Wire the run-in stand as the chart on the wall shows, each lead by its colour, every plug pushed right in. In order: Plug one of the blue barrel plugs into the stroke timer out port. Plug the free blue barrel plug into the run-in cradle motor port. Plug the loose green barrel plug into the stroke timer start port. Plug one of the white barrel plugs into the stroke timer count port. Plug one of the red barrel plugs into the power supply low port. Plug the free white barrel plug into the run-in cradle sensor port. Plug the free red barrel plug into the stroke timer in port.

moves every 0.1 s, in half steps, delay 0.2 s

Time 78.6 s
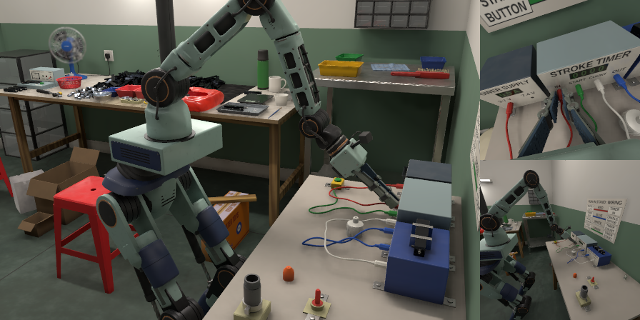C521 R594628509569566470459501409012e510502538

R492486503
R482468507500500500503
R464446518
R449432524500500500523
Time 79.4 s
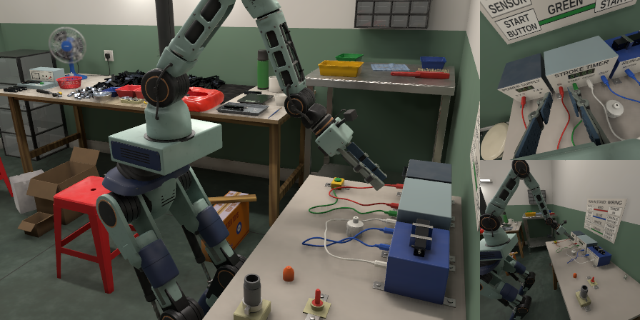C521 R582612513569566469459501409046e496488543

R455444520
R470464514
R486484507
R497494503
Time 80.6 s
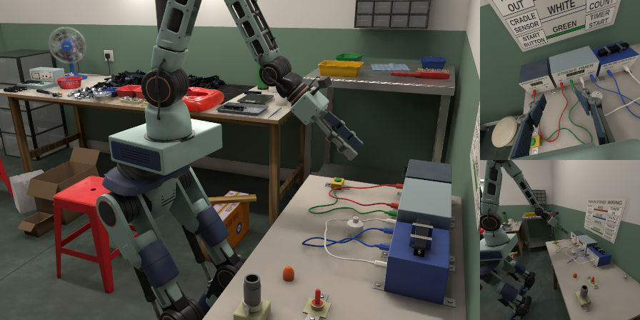C521 R568595520569566469459500409070e474475552

hold
hold
hold
hold
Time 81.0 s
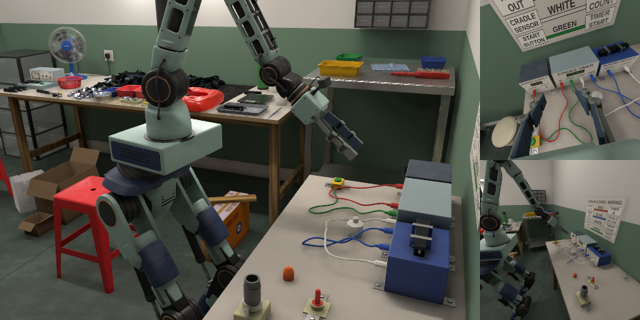C521 R569595520569566469459500409070e475475552

done
